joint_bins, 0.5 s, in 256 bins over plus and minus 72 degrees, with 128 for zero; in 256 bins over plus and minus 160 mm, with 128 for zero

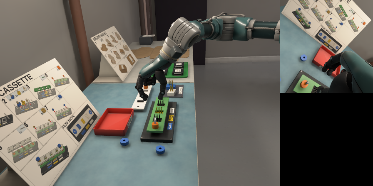R joints 91 37 -84 99 58 -82 66, 617 -77 1005, 0 -1 -100, 100 -7 0, 33, tips 15 22 124, 24 71 125, 6 71 125, -10 40 66, -22 39 59. Torso joints 654. Base. Camera 542 588 1325, 16 -90 -42, -99 -13 -9

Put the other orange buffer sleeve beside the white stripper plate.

114 127 121 128 112 139 137 88 128 128 128 128 128 128 128 128 128 128 128 128 128 128 128 131 128 128 128
